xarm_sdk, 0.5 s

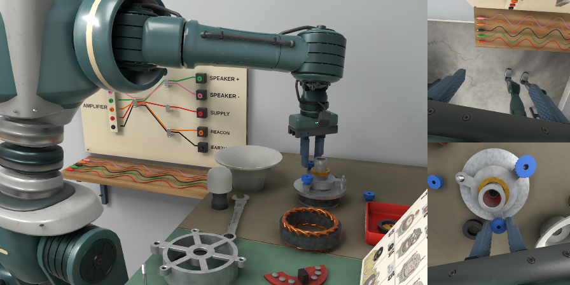R 481 -403 84, 0 -1 -100, -75 66 -1, 25. L 442 372 251, 0 0 -100, 0 -100 0, 110. Base. Camera -543 -737 481, 81 49 -31, 51 -86 -2
right.set_servo_cartesian([480.9, -403.3, 84.4, -179.6, -0.1, -131.7])
right.set_gripper_position(191)
left.set_servo_cartesian([442.4, 371.8, 250.8, 180.0, 0.0, 0.0])
left.set_gripper_position(850)
base.move(0.0, 0.0, 0.0)

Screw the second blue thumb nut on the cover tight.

right.set_servo_cartesian([480.8, -403.4, 84.1, -179.7, -0.2, -87.1])
right.set_gripper_position(307)
left.set_servo_cartesian([442.4, 371.8, 250.9, 180.0, 0.0, 0.0])
base.move(0.0, 0.1, 0.0)
